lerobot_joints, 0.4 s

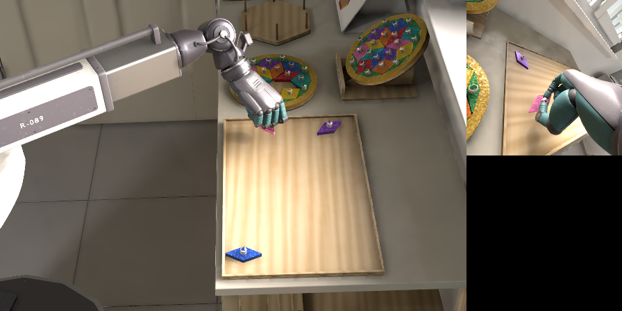R joints -42 91 135 -35 -77 69, 613 382 44, 0 -1 -100, 92 -39 1, 0, tips 18 36 104, 19 58 104, 7 33 77, -8 30 70, -17 31 62. Torso joints 511. Camera 874 -870 1154, -19 70 -68, 97 22 -4
{"j1.pos": -42.2, "j2.pos": 91.2, "j3.pos": 134.6, "j4.pos": -34.6, "j5.pos": -76.8, "j6.pos": 69.0, "grip.pos": 0, "thumb_x.pos": 17.6, "thumb_y.pos": 35.7, "thumb_z.pos": 103.9, "index_x.pos": 19.2, "index_y.pos": 58.3, "index_z.pos": 104.1, "middle_x.pos": 6.6, "middle_y.pos": 33.4, "middle_z.pos": 77.5, "ring_x.pos": -8.5, "ring_y.pos": 29.5, "ring_z.pos": 70.4, "little_x.pos": -17.1, "little_y.pos": 31.1, "little_z.pos": 62.1, "t1.pos": 511.4}

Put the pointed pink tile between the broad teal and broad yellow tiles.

{"j1.pos": -45.9, "j2.pos": 91.3, "j3.pos": 179.4, "j4.pos": -30.3, "j5.pos": -69.4, "j6.pos": 57.6, "grip.pos": 0, "thumb_x.pos": 17.6, "thumb_y.pos": 37.4, "thumb_z.pos": 102.3, "index_x.pos": 19.0, "index_y.pos": 54.6, "index_z.pos": 102.1, "middle_x.pos": 6.6, "middle_y.pos": 33.3, "middle_z.pos": 77.3, "ring_x.pos": -8.6, "ring_y.pos": 29.6, "ring_z.pos": 68.8, "little_x.pos": -16.5, "little_y.pos": 31.3, "little_z.pos": 62.8, "t1.pos": 511.4}
